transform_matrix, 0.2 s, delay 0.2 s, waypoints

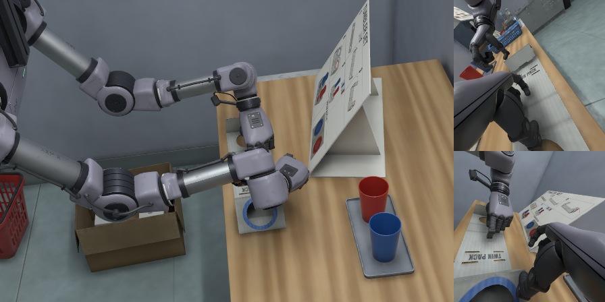R 630 -60 61, 0 38 -93, 57 76 31, 34, tips 16 13 112, 24 80 112, 5 44 74, -11 40 66, -27 37 59. L 570 108 4, 0 -1 -100, -15 99 -1, 33, tips 15 -13 111, 24 -80 112, 5 -43 74, -11 -40 66, -27 -38 59. Base. Camera 538 -1281 1253, -2 75 -66, 99 -8 -12
right matrix: -0.822 0.570 -0.003 0.630 0.527 0.761 0.378 -0.060 0.217 0.309 -0.926 0.061; gripper: 0.034; thumb: 0.016 0.013 0.112; index: 0.024 0.080 0.112; middle: 0.005 0.044 0.074; ring: -0.011 0.040 0.066; little: -0.027 0.037 0.059
left matrix: -0.989 -0.149 0.001 0.570 -0.149 0.989 -0.011 0.108 0.001 -0.011 -1.000 0.004; gripper: 0.033; thumb: 0.015 -0.013 0.111; index: 0.024 -0.080 0.112; middle: 0.005 -0.043 0.074; ring: -0.011 -0.040 0.066; little: -0.027 -0.038 0.059
base: 0.000 0.000 0.000

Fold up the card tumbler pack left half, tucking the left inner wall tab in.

right matrix: -0.821 0.571 -0.004 0.629 0.521 0.752 0.404 -0.044 0.234 0.330 -0.915 0.068; thumb: 0.014 0.012 0.112; ring: -0.011 0.040 0.065; little: -0.027 0.038 0.059
left matrix: -0.989 -0.149 0.001 0.568 -0.149 0.989 -0.022 0.108 0.002 -0.022 -1.000 -0.003; gripper: 0.034; thumb: 0.013 -0.013 0.112; index: 0.024 -0.081 0.113
